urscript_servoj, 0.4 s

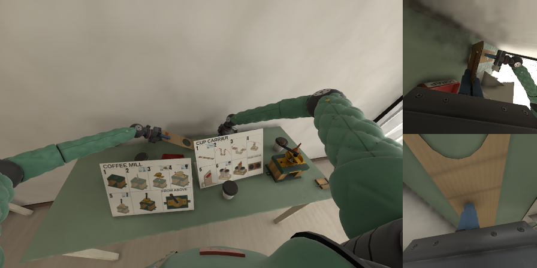R joints 84 38 -125 77 -52 39 105, 851 -245 17, 0 44 -90, -100 0 0, 0. L joints 64 46 -89 90 -55 35 15, 819 123 120, 12 -81 -57, 1 -57 82, 2. Torso joints 836. Base. Camera 147 -10 798, 70 -10 -70, -14 -99 0
servoj([1.4703, 0.6644, -2.1800, 1.3369, -0.9157, 0.6822, 1.8284]) # right
rq_move(255) # right
servoj([1.1091, 0.8051, -1.5450, 1.5629, -0.9528, 0.6176, 0.2554]) # left
rq_move(251) # left
set_torso([0.836])
set_base([0.000, 0.000, 0.0000])

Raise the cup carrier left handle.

servoj([1.4669, 0.6626, -2.1793, 1.3347, -0.9148, 0.6817, 1.8267]) # right
rq_move(253) # right
servoj([1.4104, 0.7328, -1.8153, 1.6607, -1.2848, 0.6291, 0.7316]) # left
rq_move(254) # left
set_base([0.000, 0.000, 0.0004])
